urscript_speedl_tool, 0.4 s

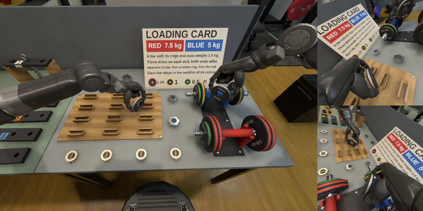R 231 342 334, -10 96 -24, -73 9 68, 41, tips 15 8 124, 15 84 125, 7 45 62, -10 43 56, -22 42 51. L -88 430 347, 20 97 -15, -59 0 -81, 41, tips 15 -9 124, 15 -85 126, 6 -45 62, -10 -43 56, -22 -42 51. Base. Head -2 47. Camera 1324, 0 79 62, 100 0 0

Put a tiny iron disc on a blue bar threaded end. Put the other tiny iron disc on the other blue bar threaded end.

speedl(in_tool([-0.201, -0.119, -0.060, -0.13, 0.05, 0.56]), a=5) # right
rq_move(185) # right
set_thumb([-0.002, -0.003, 0.000]) # right
set_index([0.000, 0.000, 0.000]) # right
set_middle([0.000, 0.000, 0.000]) # right
set_ring([0.000, 0.000, 0.000]) # right
set_little([0.000, 0.000, 0.000]) # right
speedl(in_tool([0.125, -0.174, 0.035, 0.16, 0.00, -0.67]), a=5) # left
rq_move(186) # left
set_thumb([0.000, -0.005, -0.002]) # left
set_index([0.000, 0.007, -0.003]) # left
set_middle([0.000, 0.000, 0.000]) # left
set_ring([0.000, 0.000, 0.000]) # left
set_little([0.000, 0.000, 0.000]) # left
set_base([0.000, 0.000, 0.000])
set_head([0.00, 0.00])
